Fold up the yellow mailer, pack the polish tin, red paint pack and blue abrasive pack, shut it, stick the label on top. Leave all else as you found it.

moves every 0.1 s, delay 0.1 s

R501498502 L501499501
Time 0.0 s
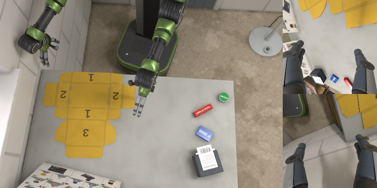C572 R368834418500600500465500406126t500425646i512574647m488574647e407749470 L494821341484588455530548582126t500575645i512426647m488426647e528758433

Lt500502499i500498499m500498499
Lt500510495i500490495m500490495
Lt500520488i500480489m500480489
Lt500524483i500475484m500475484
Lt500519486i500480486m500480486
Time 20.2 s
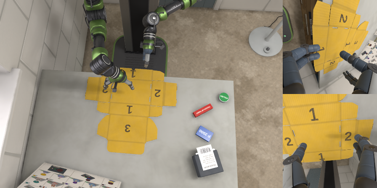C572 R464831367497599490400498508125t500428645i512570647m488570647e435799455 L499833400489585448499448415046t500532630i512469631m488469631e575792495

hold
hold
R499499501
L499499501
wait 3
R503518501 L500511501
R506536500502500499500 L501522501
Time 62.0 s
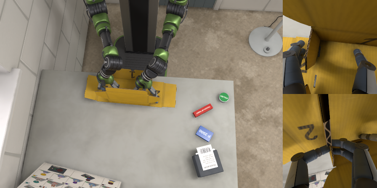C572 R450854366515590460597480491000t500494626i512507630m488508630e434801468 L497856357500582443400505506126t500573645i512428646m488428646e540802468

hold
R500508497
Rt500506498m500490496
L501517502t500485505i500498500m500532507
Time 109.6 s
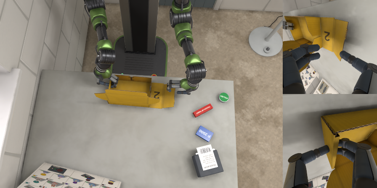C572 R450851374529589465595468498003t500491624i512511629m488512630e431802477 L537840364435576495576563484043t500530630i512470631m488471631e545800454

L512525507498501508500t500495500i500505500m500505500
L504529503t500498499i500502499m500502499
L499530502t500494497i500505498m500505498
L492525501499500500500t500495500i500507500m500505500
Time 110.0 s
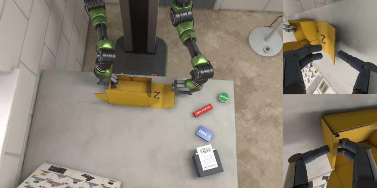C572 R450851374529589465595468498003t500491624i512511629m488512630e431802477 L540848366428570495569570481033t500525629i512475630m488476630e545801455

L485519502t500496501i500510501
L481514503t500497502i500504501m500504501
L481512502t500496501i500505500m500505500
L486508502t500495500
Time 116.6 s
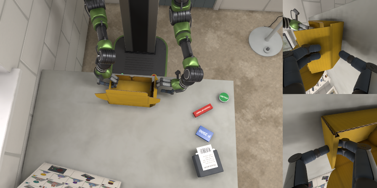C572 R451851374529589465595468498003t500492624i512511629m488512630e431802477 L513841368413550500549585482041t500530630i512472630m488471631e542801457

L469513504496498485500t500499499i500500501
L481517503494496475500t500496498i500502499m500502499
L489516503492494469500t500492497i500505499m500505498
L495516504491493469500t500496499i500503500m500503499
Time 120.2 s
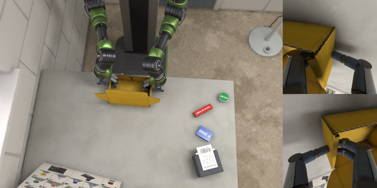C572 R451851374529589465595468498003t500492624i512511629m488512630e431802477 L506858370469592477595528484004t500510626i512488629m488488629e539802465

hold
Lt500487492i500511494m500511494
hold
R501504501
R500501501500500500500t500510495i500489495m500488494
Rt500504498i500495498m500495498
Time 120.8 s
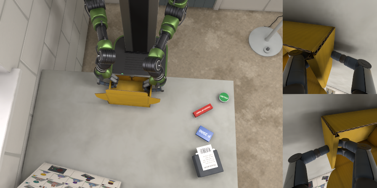C572 R451851374529589465595468498003t500491624i512511629m488512630e431802477 L506858369469592477595528484003t500509625i512489629m488489629e539802465

R500501501t500499500i500501500m500501500
Rt500498500i500502500m500502500
Rt500497500i500503500m500503500
Rt500496500i500503499m500503499
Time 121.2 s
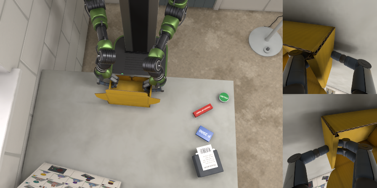C572 R451851374529589465595468498008t500489624i512514630m488514631e431802477 L506858369469592477595528484003t500509625i512489629m488489629e539802465

hold
Ri500502500m500503500
R500498501t500497503i500502501
R500487501t500496504i500502501
R500474501t500495504i500502501 Lt500490495i500509495m500509495
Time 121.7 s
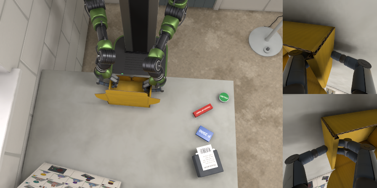C572 R451851374529589465595468498014t500485625i512516630m488518630e431802478 L506858369469592477595528484003t500509625i512489629m488489629e539802465

R501463500t500496503 Lt500491496i500509496m500509496
R503460500500500499500t500495502i500504501m500504500 Lt500489494i500510495m500510495
R513459496502499497500t500487501i500512500m500512500 Lt500487492i500511494m500512494
R524461491503499494500t500480508i500520508m500520508
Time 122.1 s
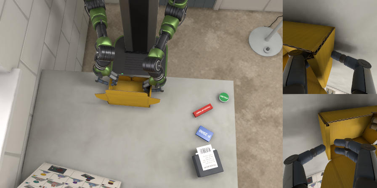C572 R451840374530589465595468498022t500480629i512519631m488519631e432802475 L506858369469592477595528484003t500509626i512489629m488489629e539802465

R538469486505498492500t500482510i500519510m500518510 Li500512494
R547479482506498490500t500488509
R554489480507498489500i500506504m500505504
R557496479507498489500t500498502
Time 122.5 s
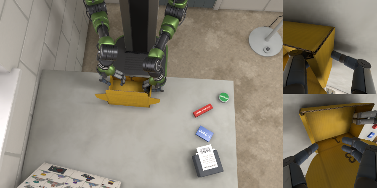C572 R464830369538588471591459498062t500460639i512539640m488539640e436800462 L506858369469592477595528484003t500509626i512489629m488489629e539802465

R556504480507498489500i500500501m500501501
R554511481507498489500
R547521484506498490500
R541530487506498491500
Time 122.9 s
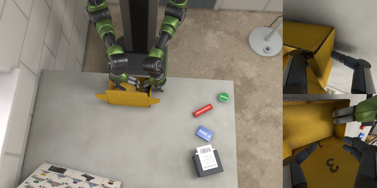C572 R484831362550584479585448496064t500459640i512540641m488540641e442797450 L506858369469592477595528484003t500509626i512489629m488489629e539802465

R532533491504499494500
R524532495
R514525498500500498500
R506519500
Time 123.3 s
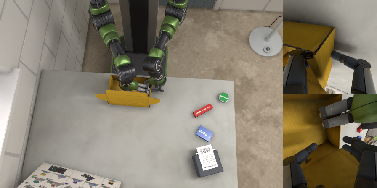C572 R495842359556582484582443494064t500459640i512540641m488540641e445795446 L506858369469592477595528484003t500509626i512489629m488489629e539802465

R499515501
R496513502
R495514502
R495516502m500499500 L500501501500500499500
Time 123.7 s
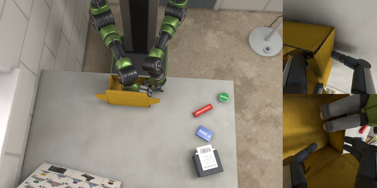C572 R495847359557580483581442495067t500459640i512543641m488542641e444795447 L506858369469592477595528484003t500509626i512489629m488489629e539802465

R496518502i500495501 L500501501500499497500
R497520502i500491501m500493500 L500502501500499494500
R499520502i500487502m500490501 L500502501500498492500
R500520502i500483502m500486501 L499502501500498491500
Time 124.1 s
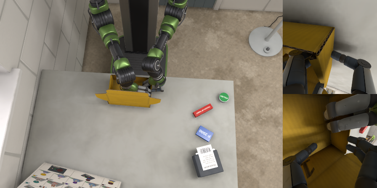C572 R494849359559578482579439496075t500459640i512552640m488550640e443796448 L506858369473593477596524485003t500509626i512489629m488489629e538802464

R500519503i500479502m500482501 L499502501500497491500
R499518503i500475501m500479500 L499502501499497491500t500490494i500510494m500510494
Ri500472500m500476500 L498502501499498493500t500496498i500504498m500504498
Ri500469500m500474499 Lt500501500i500499500m500499500
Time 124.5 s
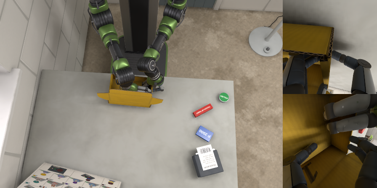C572 R494850359561577482578437496077t500459640i512555640m488553641e443796448 L506858369483595475598514487003t500510627i512489629m488490629e537801462

Ri500466499m500472499 Lt500501499i500498500m500498500
Ri500464498m500470498 Lt500500499
Ri500462497m500468497 L500502500
Ri500461496m500468497
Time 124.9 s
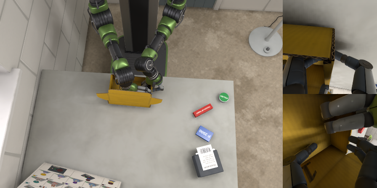C572 R495849359562576482577437496074t500459640i512551641m488549641e443796448 L506858370485596475599512488007t500512627i512488629m488488629e537801462

Ri500461495m500468496
Ri500462494m500469497
R498521503i500461494m500469497
Ri500461493m500469496 Lt500499500
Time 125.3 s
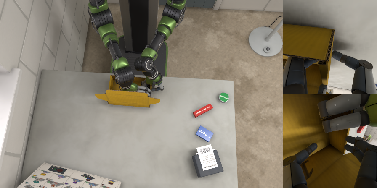C572 R495848359562576482577436497069t500459640i512546641m488544640e443796448 L506859370486596475599512488008t500512626i512487629m488487629e537801462

Ri500461492m500469496
Ri500461492m500469496 Lt500499500
Ri500461491m500469496
Ri500461491m500468496 Lt500499499
hold
Ri500461490 L500501497
L500501495m500501500
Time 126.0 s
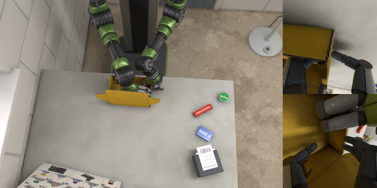C572 R495848359562576481577436497066t500459640i512544642m488541641e443796448 L506858370486596475599512488007t500511626i512487629m488487629e537801462

Rm500468495 Lt500499500i500501500
Ri500461489
Lm500502499
hold
Ri500461489
Rm500468495 Lt500504500i500497500m500497499
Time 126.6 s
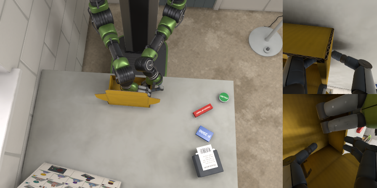C572 R495848359562576481577436497066t500459640i512543641m488541641e443796448 L506858370486596475599512488007t500511626i512487630m488487630e536801461

Ri500461488 Lt500507502i500495500m500496500
Lt500509503i500494501m500495501
Ri500460488 Lt500506503i500497501m500496501
R494522503t500497503i500461493m500469500 L499498498
R495516503i500462494m500470501 L499485498
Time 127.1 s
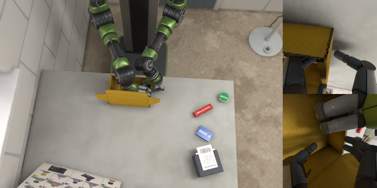C572 R496848359562576481577437497065t500459640i512543641m488540641e443796448 L506858369485596475599512488020t500519629i512482631m488482630e536801461

R497508503t500498503i500463495m500471502 L500470497
R500500502i500464494m500473501 L503457497
R499493502 L508450497
R491485502i500470492m500480499 L512445498
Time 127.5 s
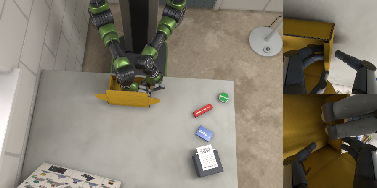C572 R496845359560578482579438496060t500456644i512534646m488532645e444796447 L507848369485596475599512488021t500520629i512481631m488481630e536802461

R480478503i500477492m500488499 L514446499m500501500
R466473504501499504500i500486494m500498500 L511461501
R456470505i500513503m500517501
R446473506i500528506m500523501
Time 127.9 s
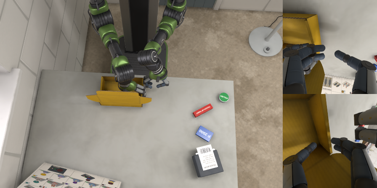C572 R489838359557581483581442495041t500456644i512511639m488518645e442796448 L511832368485596475599512488021t500520629i512481631m488481630e536801459

R445478506i500529505m500521500
R460486504i500520502m500513499
R479494503
L500500500
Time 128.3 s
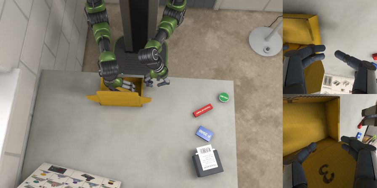C572 R472831361556581483582442495067t500456644i512540645m488540645e437797451 L511831368486596475599512488021t500520629i512482631m488481631e536801459

Ri500502500
Rm500501500
hold
hold
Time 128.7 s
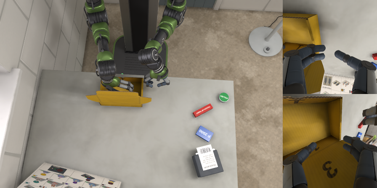C572 R472831361556581484582443495069t500456644i512542645m488542645e437798451 L511831368486596475599512488021t500520629i512482631m488481631e536801459

L500500502
R500499502 L500499504
L500499504
hold
hold
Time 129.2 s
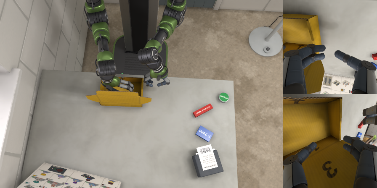C572 R472831361556581484582443495069t500456644i512542645m488542645e437798451 L511831369486596475599512488021t500520629i512482631m488481631e536801460

hold
hold
Lt500506505i500495505m500495505
Lt500522515i500479514m500479514
Lt500542517i500459517m500459517
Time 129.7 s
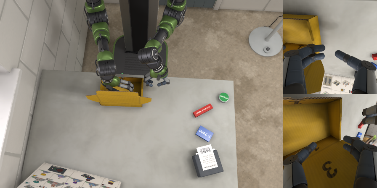C572 R472831361556581484582443495069t500456644i512542645m488542645e437798451 L511831369486596475599512488033t500526635i512476636m488476636e536801460

Lt500548511i500453511m500453511
Li500467503m500467503
Lt500518498i500481498m500482498
Li500491498m500492498
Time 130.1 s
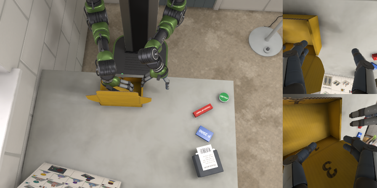C572 R472831361556581484582443495069t500456644i512542645m488542645e437798451 L511831369486596475599512488125t500573646i512431648m488431647e536801460

Lt500502499i500495499m500495499
L501500501t500498500i500503500m500503500
L508501498501503499500t500489500i500512500m500512500
L516502494503507497500t500488500
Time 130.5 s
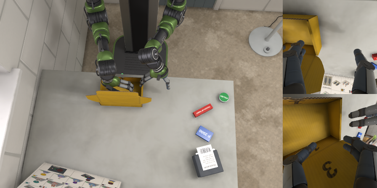C572 R472831361556581484582443495069t500456644i512542645m488542645e437798451 L511831369486596475599512487122t500571646i512431647m488432647e536801460

L523504491504510496500t500489499i500510499m500511499
L525504489504511495500t500490499i500510499m500511499
L526504490504511495500t500489500i500511500m500512500
L525504490504510495500t500488500i500512500m500513500
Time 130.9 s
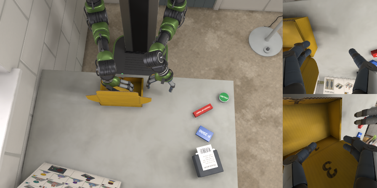C572 R472831361556581484582443495069t500456644i512542645m488542645e437798451 L520833365488598482597508476094t500557645i512445646m488447646e537801458

L525504490504510495500t500488500i500512500m500513500
L525504490504511495500t500488500i500512500m500513500
L526504490504511495500t500488500i500512500m500512500
L526504490503511496500t500488500i500512500m500506500
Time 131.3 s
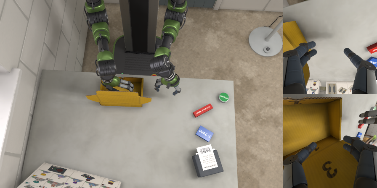C572 R472831361556581484582443495069t500456644i512542645m488542645e437798451 L528834362491599489593504464065t500543646i512459647m488461646e537801455

L525504490503510496500t500495500i500505500m500505500
L525505490503511495500t500495500i500505500m500504500
L525504490504511495500t500497500
L525504490504511495500t500487498i500510499m500509499
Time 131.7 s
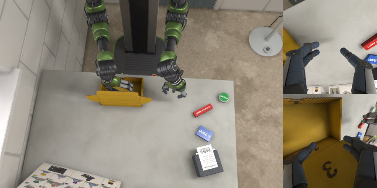C572 R472831361556581484582443495069t500456644i512542645m488542645e437798451 L537836358495600494588501452052t500535646i512466647m488466646e538800453

L525504489504510495500t500496500i500503500m500502500
L525504490504510495500t500501500i500501500
L525504490503511495500t500505501
L525504490503511496500i500498500
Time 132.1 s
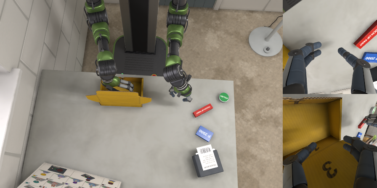C572 R472831361556581484582443495069t500456644i512542645m488542645e437798451 L546838354501600499581499441046t500532645i512469646m488469646e539800449

L525504490503511496500
L525504490504511495500m500499500
L525504490504511495500
L524504490504511495500
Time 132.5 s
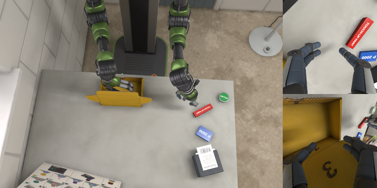C572 R472831361556581484582443495069t500456644i512542645m488542645e437798451 L555840350506600504572498431047t500533646i512468646m488468646e541799446

L525504490504510496500
L525504490504510495500
L525504490503511495500
L524504490503511495500
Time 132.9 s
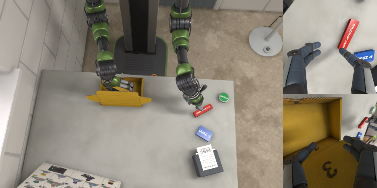C572 R472831361556581484582443495069t500456644i512542645m488542645e437798451 L564841347512599508563498423048t500533646i512468646m488468646e542798442

L525503490503511496500
L525503490504511496500
L525504490504511495500
L524504491504510495500
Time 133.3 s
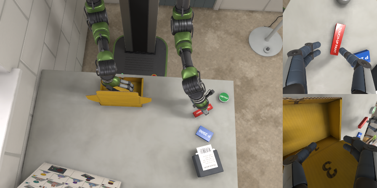C572 R472831361556581484582443495069t500456644i512542645m488542645e437798451 L573843343518598510552499415048t500533646i512468646m488468646e544796438

L517503494502507497500
L509501497501504498500
hold
hold
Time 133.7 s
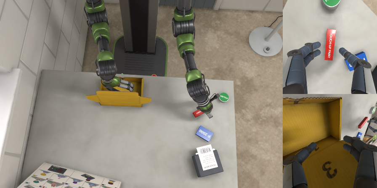C572 R472831361556581484582443495069t500456644i512542645m488542645e437798451 L577844341522597511547500412048t500533646i512468646m488468646e546795436

hold
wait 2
L500511501
L500523501500501500500
L500531502
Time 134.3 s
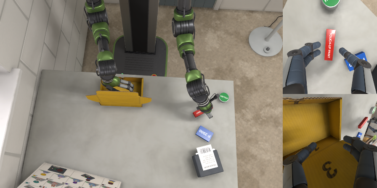C572 R472831361556581484582443495069t500456644i512542645m488542645e437798451 L577846341522597511547500411048t500533646i512468646m488468646e546795436

L500529501
L500519501
hold
hold
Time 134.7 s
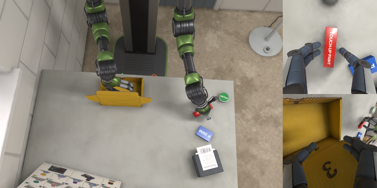C572 R472831361556581484582443495069t500456644i512542645m488542645e437798451 L577855341522597511546500411048t500533646i512468646m488468646e546795436

Lt500495500i500504500m500504500
Li500505500
Lt500495500m500504500
Lt500495500i500505500m500504500
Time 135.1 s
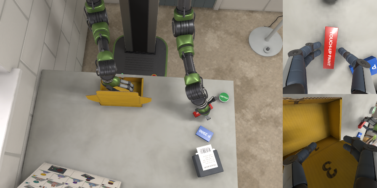C572 R472831361556581484582443495069t500456644i512542645m488542645e437798451 L577855341522597511546500411041t500529646i512471646m488471646e546795436

Lt500495500i500505500m500504500
Lt500495500i500505500m500504500
Lt500495500i500505500m500504500
Lt500495500i500505500m500504500
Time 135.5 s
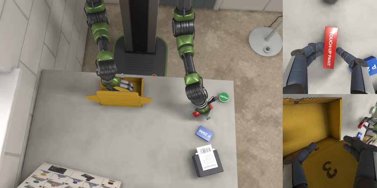C572 R472831361556581484582443495069t500456644i512542645m488542645e437798451 L577855341522597511546500411031t500524646i512477646m488475646e546795436

Lt500494500i500505500m500504500
Lt500500499i500499500m500504501
Lt500497499i500502499m500501500
Lt500493497i500505498m500503498
